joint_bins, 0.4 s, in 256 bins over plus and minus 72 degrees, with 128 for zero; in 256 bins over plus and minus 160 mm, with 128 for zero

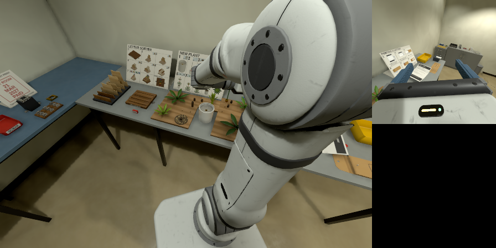R joints 5 -2 131 -81 95 -65, 334 -247 467, -26 -96 -7, -94 24 25, 110. Torso joints 485. Base. Camera -4 129 739, 64 -17 -75, -26 -97 0

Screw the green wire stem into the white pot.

129 128 128 128 127 128 255 128 183 125 117
